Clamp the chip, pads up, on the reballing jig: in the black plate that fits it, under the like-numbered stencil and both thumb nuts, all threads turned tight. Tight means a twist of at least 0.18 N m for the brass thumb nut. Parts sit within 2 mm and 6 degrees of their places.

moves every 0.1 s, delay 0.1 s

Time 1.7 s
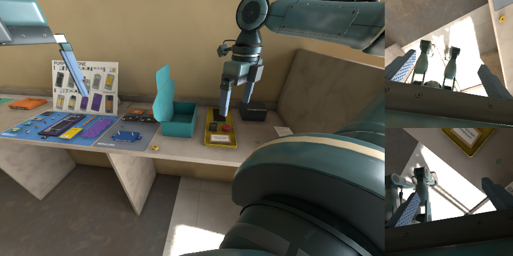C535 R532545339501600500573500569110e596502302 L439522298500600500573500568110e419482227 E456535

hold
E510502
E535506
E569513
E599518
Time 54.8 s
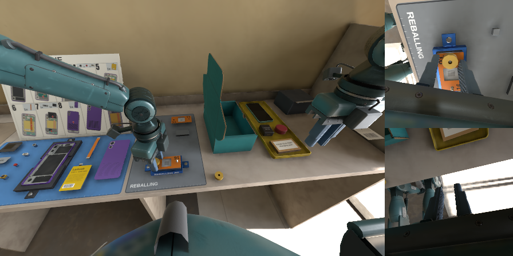C542 R577562304501600499600499508020e630530257 L472593309500600500521500598034e412498285 E494542

hold
L500500500
L500500500500500500479
hold
hold
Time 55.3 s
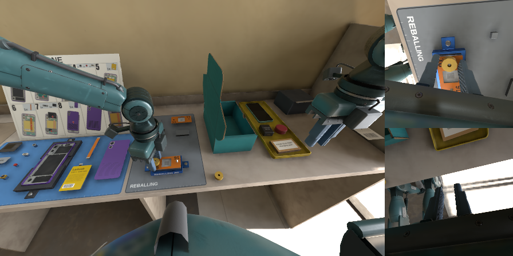C542 R577562304501600499600499508020e630530257 L471593309500600500521500598033e411498285 E494542

hold
L500500499500504500500e502499500
L500500500500523500500e498503501
L500500499499543500500
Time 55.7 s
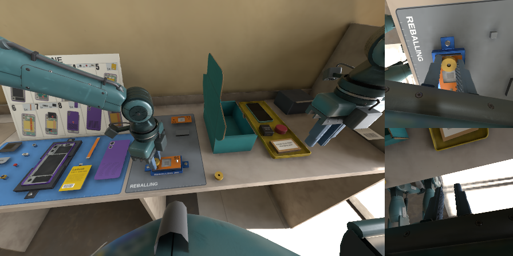C542 R577562304501600499600499508020e630530257 L471593309500600500521500598025e412498285 E494542

L500500499499553500500
L500500499500555500500e493511502
L500500500500555500500
L500500499499555500500e495510502
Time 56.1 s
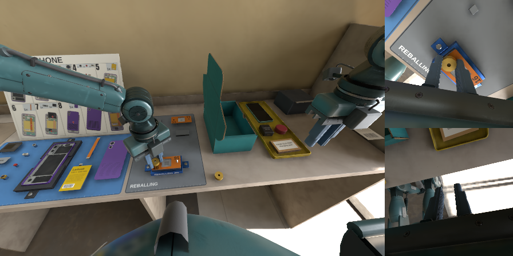C542 R577563304501600499600499508020e630530257 L471593310500600500581500559024e408502286 E494542

L500500500499556500500
L500501500500556500500e495509502
L500501500500555500500
L500500500500551501500
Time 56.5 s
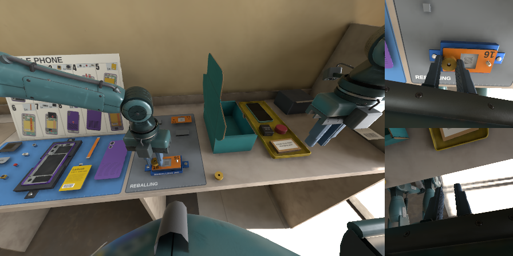C542 R577562304501600499600499508020e630530257 L471593309500600500598500481025e406507287 E494542

L500500500500533500500
L500500500500513500500
hold
hold
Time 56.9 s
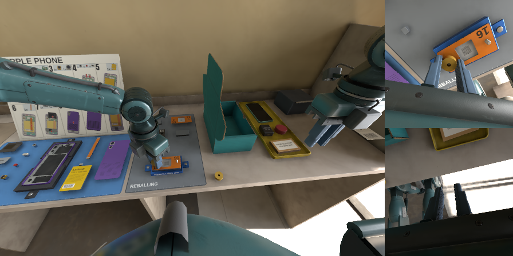C542 R577563304501600499600499508020e630530257 L471593309500600500577500436025e404510287 E494542

L500500500500522500500e500500500
L500500500500541500500
L500500500500531500500
L500500500500512500500
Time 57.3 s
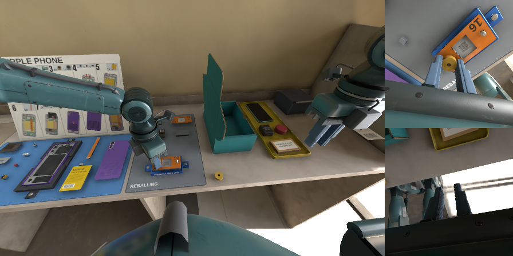C542 R577563304501600499600499508020e630530257 L471593309500600500555500416025e404511287 E494542

hold
hold
L501500500500501500511
hold
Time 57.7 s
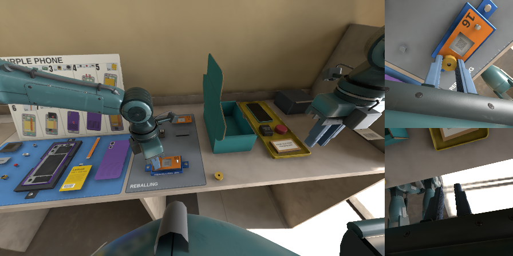C542 R577563304501600499600499508020e630530257 L471593309500600500546500411024e404511287 E494542

hold
hold
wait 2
L501487499
L504475498500499500500
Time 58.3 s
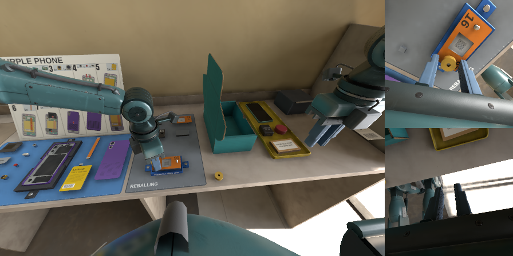C542 R577563304501600499600499508020e630530257 L471593309500600500545500411035e404511287 E494542

L512478495502493498500e504486496
L520488492504487496500e509487499
L525496489505484495500e514488502
L528499488506483495500e518490504
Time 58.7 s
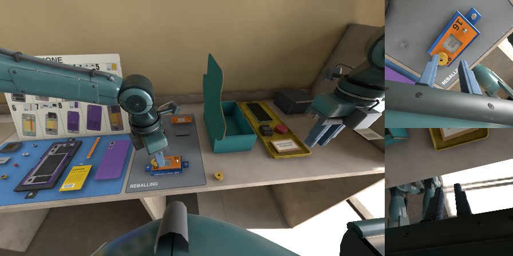C542 R577563304501600499600499508020e630530257 L476584307502600503554502416035e405506286 E494542

L529500488506483495500e521490505
L530500488506483495500
L530500489506483495500
L531500491505483495500
